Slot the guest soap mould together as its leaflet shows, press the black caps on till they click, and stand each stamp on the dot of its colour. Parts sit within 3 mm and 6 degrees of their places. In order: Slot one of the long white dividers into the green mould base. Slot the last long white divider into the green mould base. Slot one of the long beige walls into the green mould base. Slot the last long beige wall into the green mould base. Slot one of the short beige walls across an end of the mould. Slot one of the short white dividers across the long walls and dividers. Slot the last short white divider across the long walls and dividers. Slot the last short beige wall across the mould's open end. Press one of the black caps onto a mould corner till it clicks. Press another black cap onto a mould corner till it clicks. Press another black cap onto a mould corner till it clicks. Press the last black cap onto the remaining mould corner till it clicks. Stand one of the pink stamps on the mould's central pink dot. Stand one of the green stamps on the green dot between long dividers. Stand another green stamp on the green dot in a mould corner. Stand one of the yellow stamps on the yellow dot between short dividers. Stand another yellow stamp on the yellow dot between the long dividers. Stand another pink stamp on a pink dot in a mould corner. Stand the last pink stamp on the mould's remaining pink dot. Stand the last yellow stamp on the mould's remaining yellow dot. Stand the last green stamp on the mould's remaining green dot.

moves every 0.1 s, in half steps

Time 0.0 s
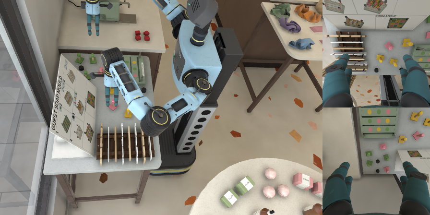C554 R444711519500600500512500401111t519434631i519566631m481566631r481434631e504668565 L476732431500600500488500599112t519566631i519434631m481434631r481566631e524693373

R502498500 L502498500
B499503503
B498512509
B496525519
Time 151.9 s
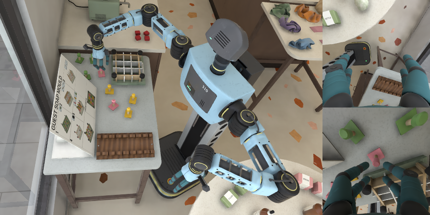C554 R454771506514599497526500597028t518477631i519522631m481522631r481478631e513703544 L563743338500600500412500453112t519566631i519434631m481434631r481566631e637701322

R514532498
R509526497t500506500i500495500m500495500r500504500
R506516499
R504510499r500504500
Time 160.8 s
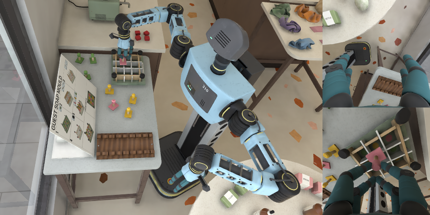C554 R488756516511599495538501593014t518485630i519516631m481505630r481494630e549705556 L564743338500600500412500453112t519566631i519434631m481434631r481566631e637700322

R540534513
R515528505500502498500
hold
hold
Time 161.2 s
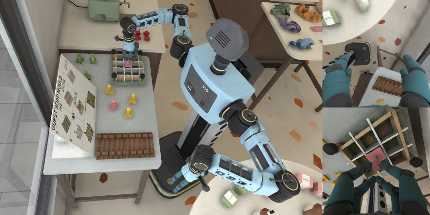C554 R493761518513599495539500592014t518485630i519516631m481505630r481494630e554705556 L563743338500600500412500453112t519566631i519434631m481434631r481566631e637700322

hold
hold
R502500500500502498500
R498502500502504498500
R498504500503506496500
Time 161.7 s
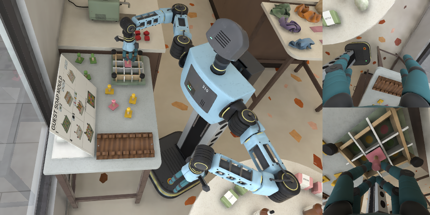C554 R493761518513599495540499592014t518485630i519516631m481505630r481494630e553705556 L564743338500600500412500453112t519566631i519434631m481434631r481566631e637700322

R498506500
R500508500
R502510500
R502510500
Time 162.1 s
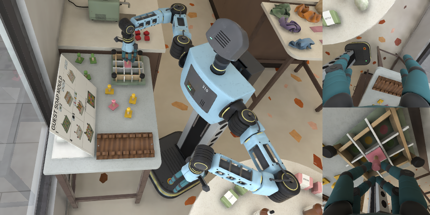C554 R493762518514599496542498591014t518485630i519516631m481505630r481494630e552704556 L563743338500600500412500453112t519566631i519434631m481434631r481566631e637700322

R502512500
R502512500
R502514500
R502514500
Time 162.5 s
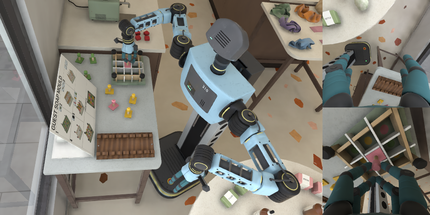C554 R493765518514599496542498591014t518485630i519516631m481505630r481494630e552704556 L563743338500600500412500453112t519566631i519434631m481434631r481566631e637700322

R502514500
R502514500
R502514500e502508500
R502514500
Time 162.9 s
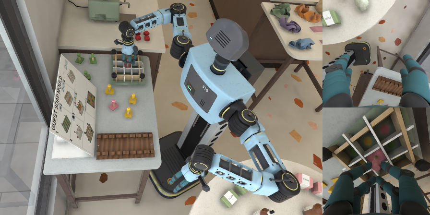C554 R493767518515599496542498591014t518485630i519516631m481505630r481494630e552704556 L563743338500600500412500453112t519566631i519434631m481434631r481566631e637700322

R502512500
R502512500
R502512500
R502514500
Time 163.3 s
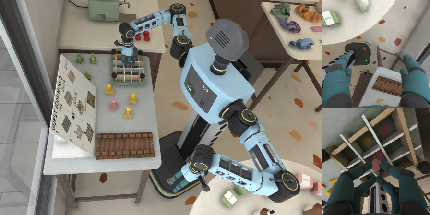C554 R493769518514599496542498591014t518485630i519516631m481505630r481494630e551705556 L563743338500600500412500453112t519566631i519434631m481434631r481566631e637700322

R502514500
R502512500
hold
hold
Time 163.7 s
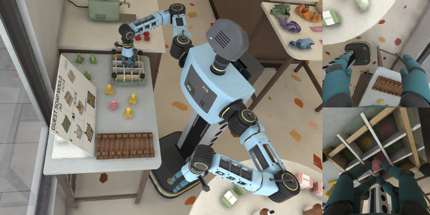C554 R493771518514599496542498591014t518486630i519516631m481505630r481494630e551705556 L564743338500600500412500453112t519566631i519434631m481434631r481566631e637700322

hold
R502500502t500506498i500490496m500491495r500509496
Rt500499500i500500501m500501500r500501500
Rt500498500i500502500m500502500r500498500
Rt500496500i500504500m500504500r500496500
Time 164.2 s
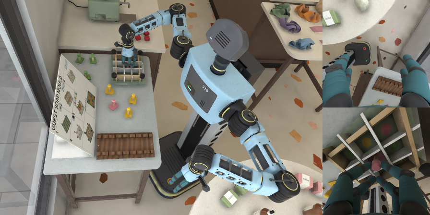C554 R493771518514599496542498591018t518483630i519517631m481507631r481492631e551705556 L564743338500600500412500453112t519566631i519434631m481434631r481566631e637700322

Rt500494500i500507500m500511500r500488500
R502498500t500493500m500513500r500488500
Rt500498500i500502500
Ri500499500
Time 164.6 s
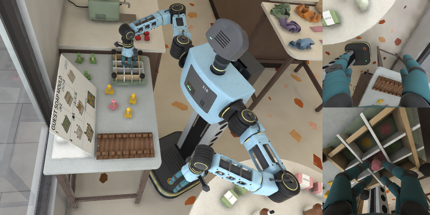C554 R493771518514599496542498591028t518478630i519523631m481519631r481481631e551705556 L563743338500600500412500453112t519566631i519434631m481434631r481566631e637700322

R500488500t500502501
R496466501
R472452508500498500500t500499500i500501500m500503500r500497500
R438450516500496500500
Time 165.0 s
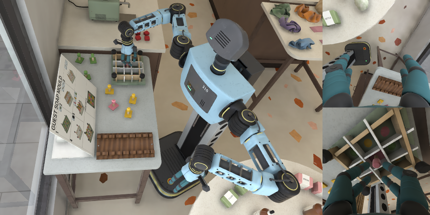C554 R491766518514599496541498591026t518479631i519522631m481521631r481479631e551704556 L564743338500600500412500453112t519566631i519434631m481434631r481566631e637700322

R400462526500492500500m500502500
R371476531500490502500t500499500e399500483
R356486535500486502500e387502473
R352492536500484502500
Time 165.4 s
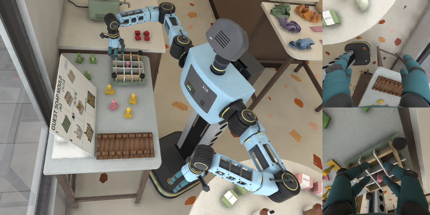C554 R470762524515599496536499593028t518478631i519522631m481523631r481477631e536704554 L563743338500600500412500453112t519566631i519434631m481434631r481566631e637700322

R352494536499484504500
R352496536499484504500
R363502534501486504500
R380514528501488504500
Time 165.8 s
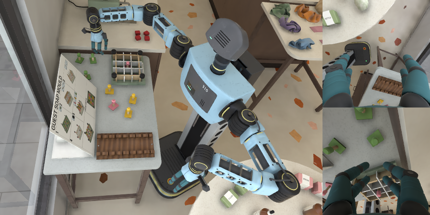C554 R446762529515599495528500596028t518478631i519522631m481523631r481477631e516703545 L563743338500600500412500453112t519566631i519434631m481434631r481566631e638700322

R409524521501490504500
R443532515
R472530509
R491520505
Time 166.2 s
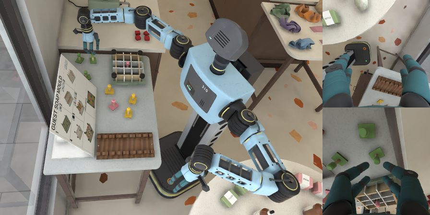C554 R436767532515599496524500597028t518478631i519522631m481523631r481477631e505703536 L563743338500600500412500453112t519566631i519434631m481434631r481566631e638700322

hold
hold
hold
hold
R508510499500498502500
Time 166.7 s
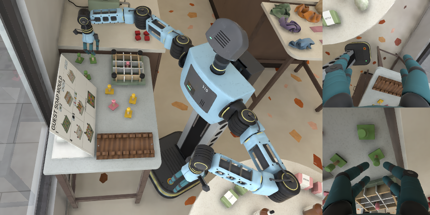C554 R436768532514599496524500597028t518478631i519522631m481523631r481477631e505703536 L563743338500600500412500453112t519566631i519434631m481434631r481566631e638700322

R516522499500496500500
R520534499500496500500
R519536497500496500500
R514532498
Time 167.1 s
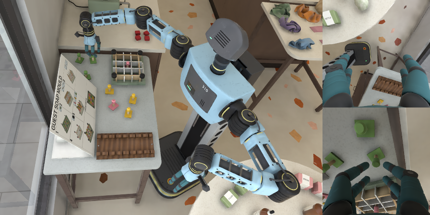C554 R438772532514599497522500598028t518478631i519522631m481523631r481477631e506704538 L563743338500600500412500453112t519566631i519434631m481434631r481566631e638700322

R511524498t500504500i500495500m500495500r500504500
R508516499
R504510499t500504500i500495500
Rt500504500i500495500m500495500r500504500
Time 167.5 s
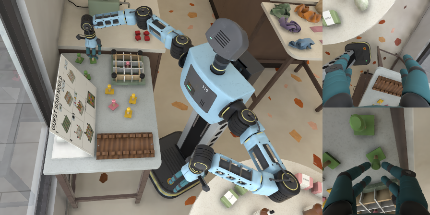C554 R439776531514599497522500598021t518481631i519518631m481518631r481481631e507704538 L563743338500600500412500453112t519566631i519434631m481434631r481566631e638700322

Rt500504500i500495500m500495500r500504500
Rt500504500i500495500m500495500
Rt500499500i500500499m500495500r500504500
Ri500500499m500495500r500504500
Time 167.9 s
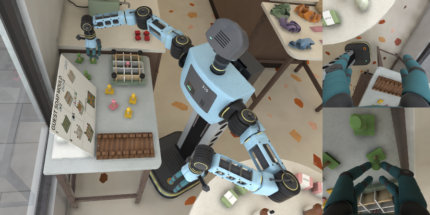C554 R439776531514599497522500598017t518483631i519516632m481513631r481484631e506704538 L563743338500600500412500453112t519566631i519434631m481434631r481566631e638700322

Rm500495500
Rm500495500r500504501
Rm500495500r500504500
Rm500495500r500504500
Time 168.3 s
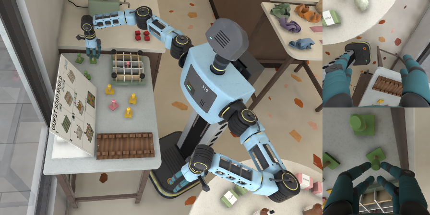C554 R439776531514599497522500598019t518482631i519517631m481508631r481489631e506704538 L563743338500600500412500453112t519566631i519434631m481434631r481566631e638700322

Rr500505500
Rr500505500
Rr500505500
Rt500503499i500495499m500495498r500504498
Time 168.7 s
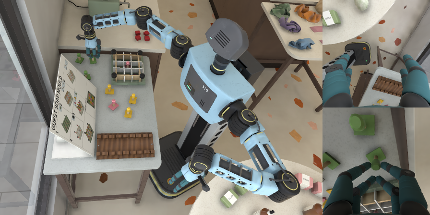C554 R439776531514599497522500598019t518482631i519517631m481506632r481492632e506704538 L563743338500600500412500453112t519566631i519434631m481434631r481566631e638700322

Rt500508497i500488496m500487494r500511494
Rt500513495i500481492m500480489r500517490
Ri500481492m500480489r500518490
hold
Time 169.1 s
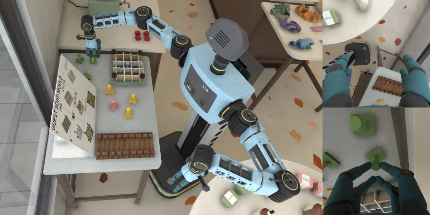C554 R439776531514599497522500598014t518484630i519515631m481504631r481493631e506704538 L563743338500600500412500453112t519566631i519434631m481434631r481566631e638700322

hold
R504478501
R506456501
R512428500500502500500
R522408500500504500500
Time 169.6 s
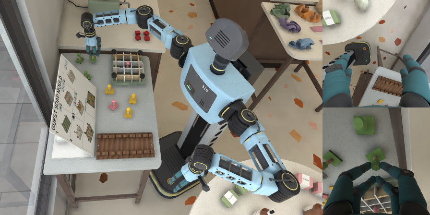C554 R440771531514599497522500598014t518484630i519514631m481504631r481493631e508704539 L563743338500600500412500453112t519566631i519434631m481434631r481566631e638700322

R549400500500508500500
R577402501500510500500
R609428502500512500500e596506557
R632456502500514498500e612516557
